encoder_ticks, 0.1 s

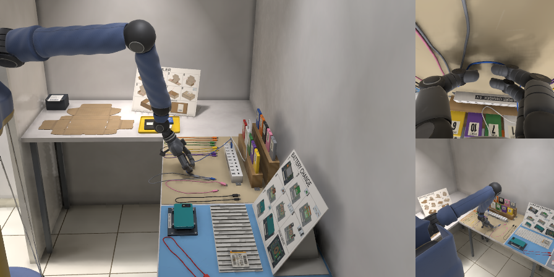R joints 51 109 -108 106 -30 -33 79, 180 -972 13, 0 -53 -85, 100 5 -4, 20, tips 0 -22 159, 15 21 160, -15 21 160. Torso joints 849. Base. Camera -1654 -1014 1012, 91 -2 -42, -1 -100 3
2623,3293,822,3258,1708,1670,2949,20,0,-22,159,15,21,160,-15,21,160,849,0,0,2048

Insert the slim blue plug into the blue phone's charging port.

2623,3291,821,3257,1706,1669,2949,22,0,-22,159,15,24,162,-15,21,160,849,0,0,2048
